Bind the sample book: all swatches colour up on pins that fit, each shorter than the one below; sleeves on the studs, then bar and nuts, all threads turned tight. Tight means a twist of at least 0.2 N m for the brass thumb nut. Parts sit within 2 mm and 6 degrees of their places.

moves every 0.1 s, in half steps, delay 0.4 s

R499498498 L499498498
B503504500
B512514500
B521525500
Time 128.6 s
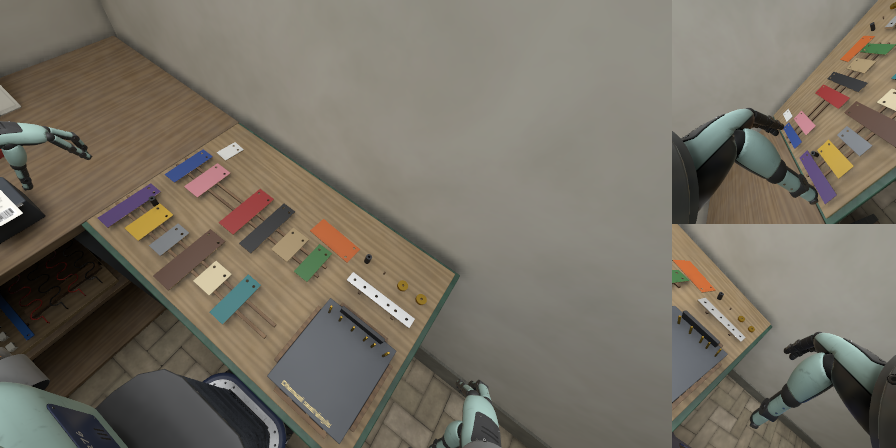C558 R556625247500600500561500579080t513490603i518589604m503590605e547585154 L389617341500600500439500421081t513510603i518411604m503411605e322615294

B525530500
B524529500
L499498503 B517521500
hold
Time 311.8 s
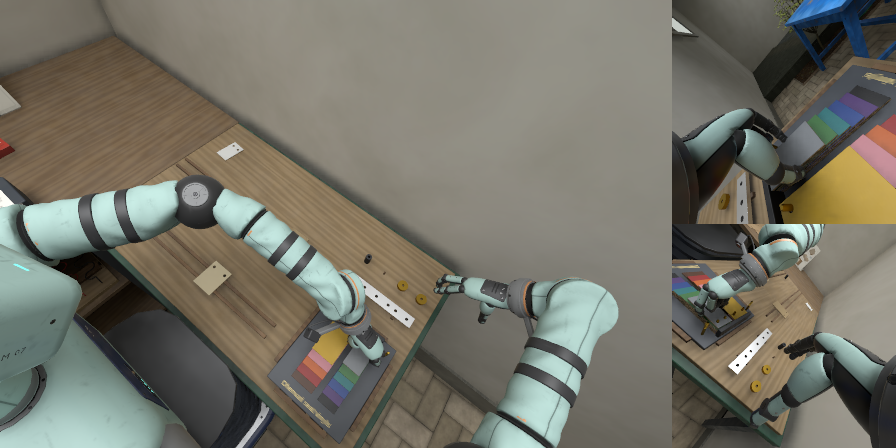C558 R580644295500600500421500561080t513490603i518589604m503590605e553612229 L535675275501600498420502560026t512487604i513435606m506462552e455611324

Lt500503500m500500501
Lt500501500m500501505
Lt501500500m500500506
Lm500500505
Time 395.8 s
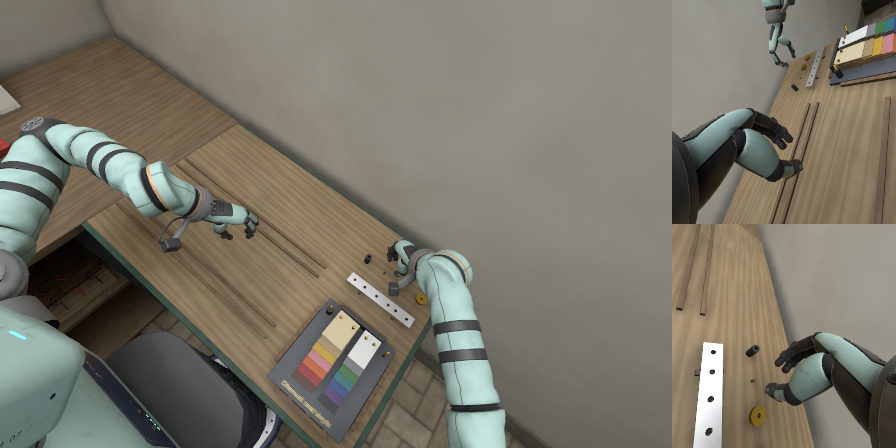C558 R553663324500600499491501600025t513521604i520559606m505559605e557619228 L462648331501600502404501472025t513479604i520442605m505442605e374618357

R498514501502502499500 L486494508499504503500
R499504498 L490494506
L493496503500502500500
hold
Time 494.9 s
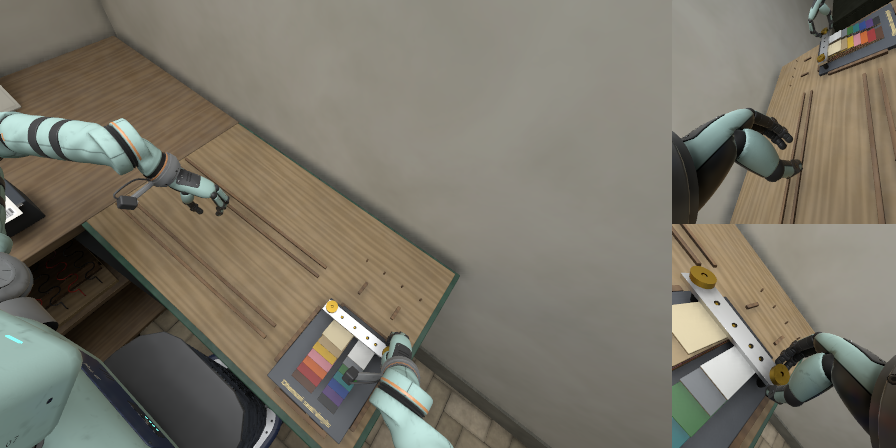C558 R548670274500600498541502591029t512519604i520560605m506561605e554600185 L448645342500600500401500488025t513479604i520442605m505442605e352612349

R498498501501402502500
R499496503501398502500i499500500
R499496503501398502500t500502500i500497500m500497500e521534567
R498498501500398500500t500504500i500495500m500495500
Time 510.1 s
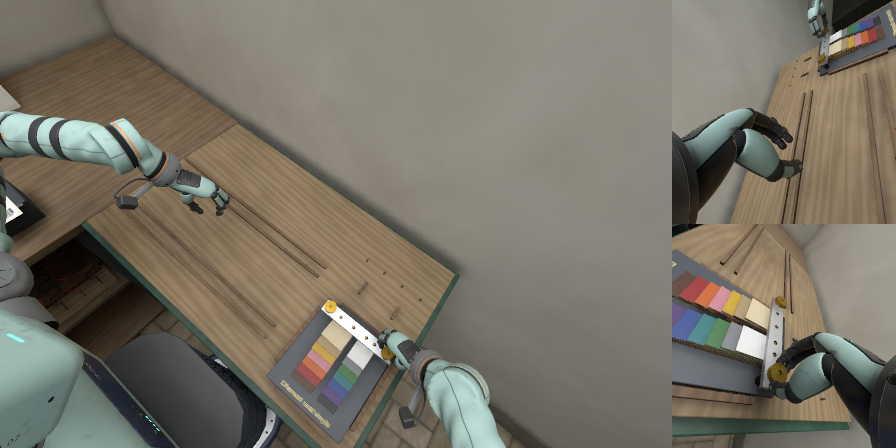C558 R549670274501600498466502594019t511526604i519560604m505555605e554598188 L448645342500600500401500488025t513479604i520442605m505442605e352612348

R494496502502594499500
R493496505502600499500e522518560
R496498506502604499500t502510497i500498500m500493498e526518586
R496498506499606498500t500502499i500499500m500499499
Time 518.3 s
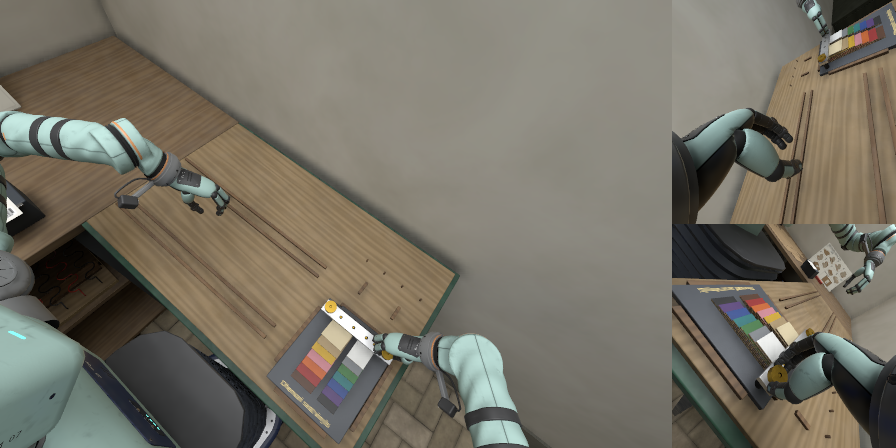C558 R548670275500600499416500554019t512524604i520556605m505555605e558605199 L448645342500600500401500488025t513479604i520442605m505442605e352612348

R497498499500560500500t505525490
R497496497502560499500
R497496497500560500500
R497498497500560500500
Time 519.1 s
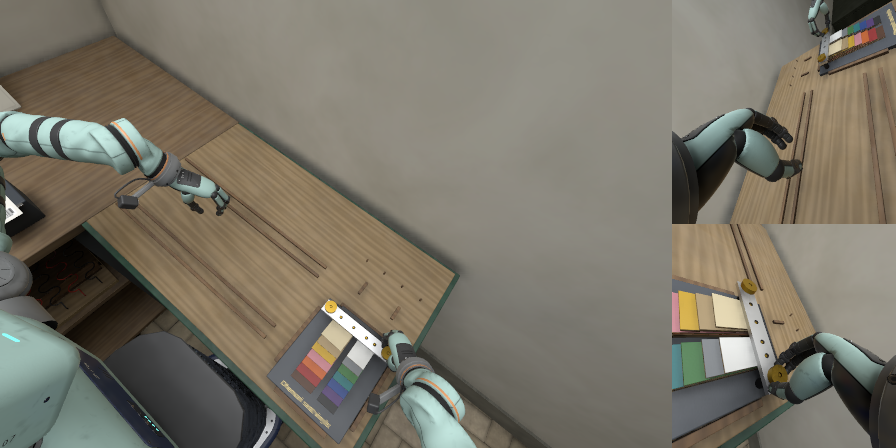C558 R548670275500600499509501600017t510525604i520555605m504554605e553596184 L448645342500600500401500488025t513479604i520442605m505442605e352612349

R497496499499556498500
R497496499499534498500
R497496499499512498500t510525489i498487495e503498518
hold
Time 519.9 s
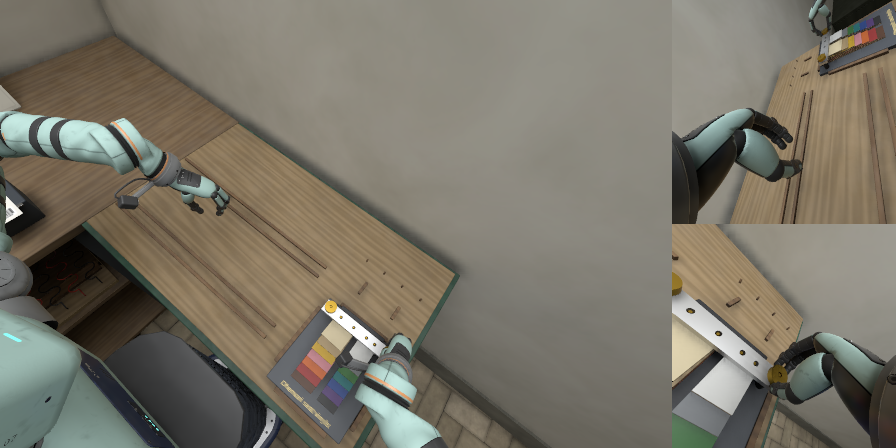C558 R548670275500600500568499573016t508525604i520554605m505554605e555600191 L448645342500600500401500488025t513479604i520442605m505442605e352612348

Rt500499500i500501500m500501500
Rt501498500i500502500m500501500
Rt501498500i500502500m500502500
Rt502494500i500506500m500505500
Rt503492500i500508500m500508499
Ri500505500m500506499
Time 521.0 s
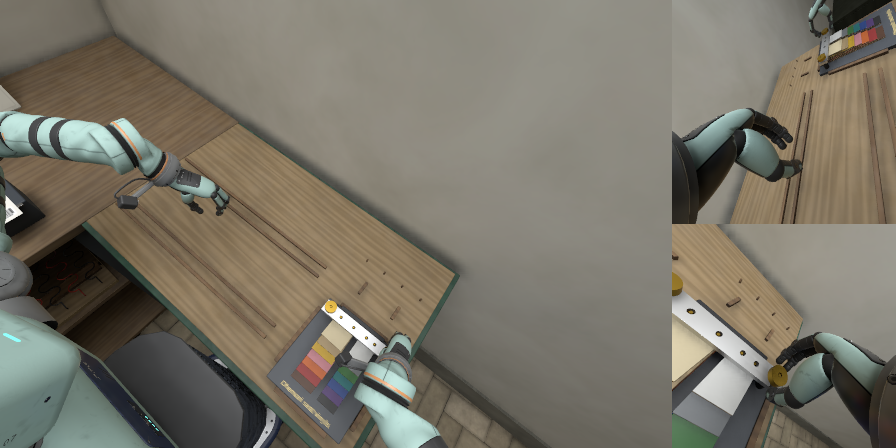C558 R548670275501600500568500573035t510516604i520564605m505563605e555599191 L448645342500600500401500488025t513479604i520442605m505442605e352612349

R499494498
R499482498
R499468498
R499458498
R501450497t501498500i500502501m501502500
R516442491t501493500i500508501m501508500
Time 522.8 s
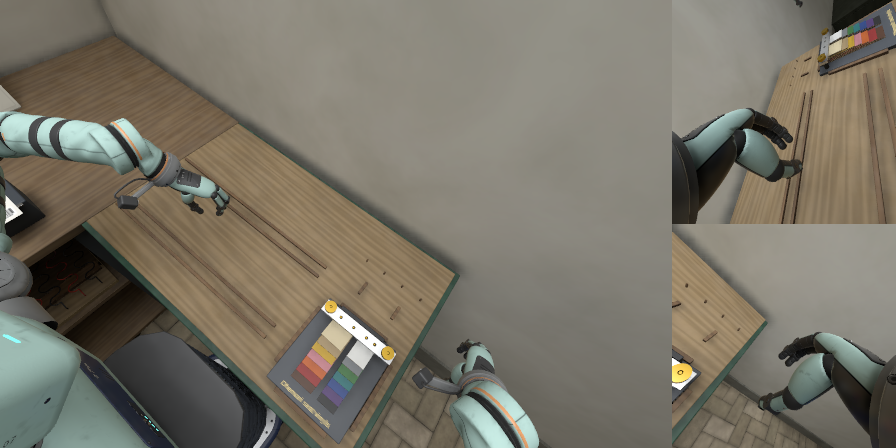C558 R572643265500600500569500573055t512505605i520573605m505573605e546589175 L448645342500600500401500488025t513479604i520442605m505442605e352612349

hold
hold
hold
hold
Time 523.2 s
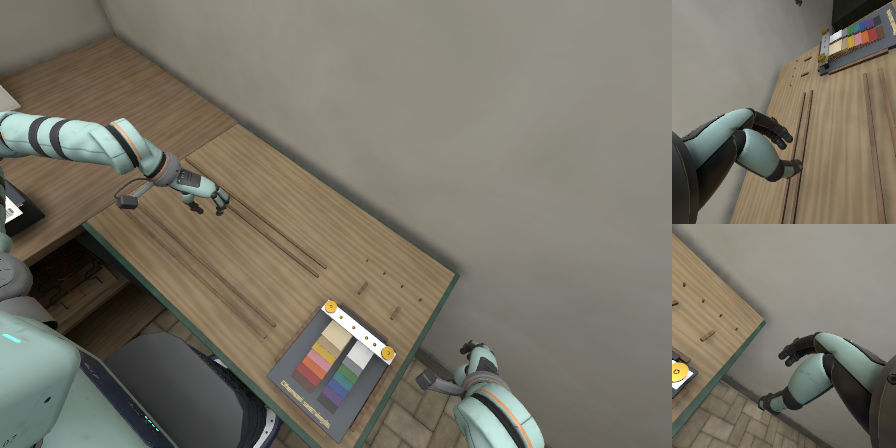C558 R572643265500600500569500573055t512505605i520573605m505573605e546589175 L448645342500600500401500488025t513479604i520442605m505442605e352612349

hold
hold
hold
hold
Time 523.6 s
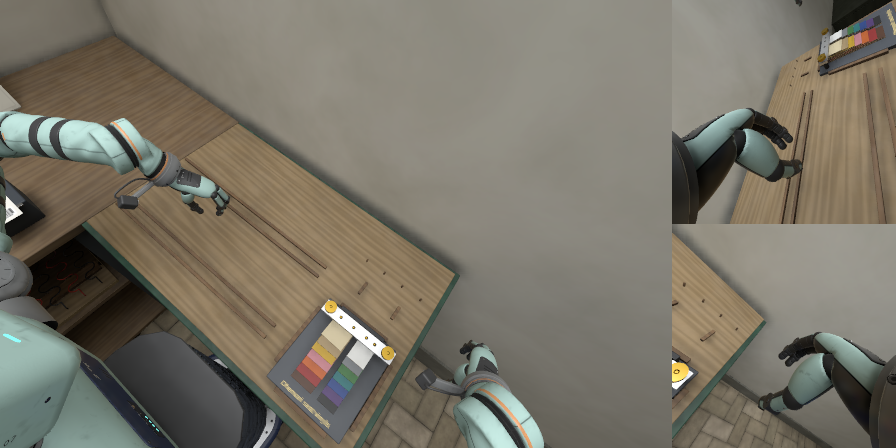C558 R572643265500600500569500573055t512505605i520573605m505573605e546589175 L448645342500600500401500488025t513479604i520442605m505442605e352612349

done
